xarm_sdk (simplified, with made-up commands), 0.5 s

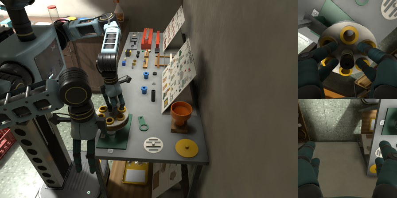R 404 -401 1147, 0 0 -100, 0 100 0, 112, tips 19 -66 131, 19 66 131, -19 66 131, -19 -66 131. L 396 -91 1034, 1 0 -100, 61 -79 1, 34, tips 19 25 131, 19 -25 131, -19 -25 131, -19 25 131. Base. Camera 588 -749 1631, -5 77 -64, 100 6 0
right.set_servo_cartesian([403.8, -400.7, 1147.3, 179.9, 0.0, 179.8])
right.set_gripper_position(850)
right.move_thumb(18.6, -65.9, 131.1)
right.move_index(18.6, 65.8, 131.2)
right.move_middle(-18.6, 65.8, 131.2)
right.move_ring(-18.6, -65.8, 131.2)
left.set_servo_cartesian([396.4, -91.0, 1033.7, 179.6, -0.1, 37.5])
left.set_gripper_position(261)
left.move_thumb(18.7, 25.4, 130.9)
left.move_index(18.6, -25.2, 131.1)
left.move_middle(-18.6, -25.5, 131.1)
left.move_ring(-18.6, 25.4, 131.1)
base.move(0.0, 0.0, 0.0)

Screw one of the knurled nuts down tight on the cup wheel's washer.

right.move_thumb(18.6, -65.8, 131.2)
right.move_index(18.6, 65.7, 131.2)
right.move_middle(-18.6, 65.7, 131.2)
right.move_ring(-18.6, -65.7, 131.2)
left.set_servo_cartesian([375.1, -84.6, 1033.6, 180.0, -0.2, 110.4])
left.move_thumb(18.6, 25.1, 130.6)
left.move_index(18.6, -25.3, 130.9)
left.move_middle(-18.6, -25.2, 131.0)
left.move_ring(-18.6, 25.3, 131.1)
